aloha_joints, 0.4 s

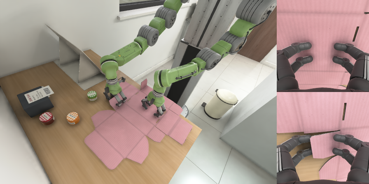R joints 1 38 15 31 159 101 57, 638 -163 3, 0 17 -99, 1 99 17, 45, tips 19 -31 130, 18 31 131, -18 31 131, -18 -31 131. L joints -20 6 48 36 145 109 74, 534 35 1, 1 -1 -100, 1 100 -1, 47, tips 18 31 131, 18 -32 131, -18 -32 131, -18 32 131. Torso joints 736. Base. Camera 981 202 619, -59 -37 -72, -63 77 11
[-0.341, 0.103, 0.845, 0.629, 2.534, 1.900, 1.293, 0.37, 0.018, 0.031, 0.131, 0.018, -0.032, 0.131, -0.018, -0.032, 0.131, -0.018, 0.032, 0.131, 0.015, 0.666, 0.258, 0.542, 2.766, 1.769, 1.000, 0.36, 0.019, -0.031, 0.130, 0.018, 0.031, 0.131, -0.018, 0.031, 0.131, -0.018, -0.031, 0.131, 0.736, 0.000, 0.000, 0.000]

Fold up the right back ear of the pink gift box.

[-0.340, 0.117, 0.803, 0.616, 2.554, 1.861, 1.312, 0.46, 0.018, 0.033, 0.133, 0.018, -0.040, 0.136, -0.018, -0.033, 0.132, -0.018, 0.034, 0.135, 0.015, 0.662, 0.278, 0.548, 2.762, 1.798, 0.990, 0.36, 0.019, -0.031, 0.130, 0.018, 0.031, 0.131, -0.018, 0.031, 0.131, -0.018, -0.031, 0.131, 0.735, 0.000, 0.000, 0.000]
